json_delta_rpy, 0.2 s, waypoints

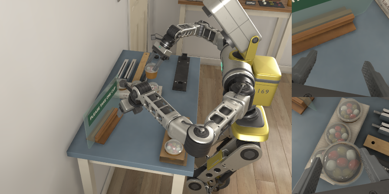R 453 -157 159, 47 35 -81, 60 -80 1, 65. L 497 213 134, 37 -38 -85, -71 -70 0, 78. Base. Camera 268 1106 909, 13 -79 -60, -98 -18 2

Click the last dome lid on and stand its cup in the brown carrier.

{"right": {"position": {"x": -49.4, "y": 86.7, "z": -0.1}, "rotation": {"roll": 0.3, "pitch": -0.1, "yaw": 12.6}, "grip": 0.57}, "left": {"position": {"x": -0.1, "y": 0.1, "z": 0.9}, "grip": 0.72}, "base": {"forward": 0.1, "left": -0.5, "turn_left": 0.0}}
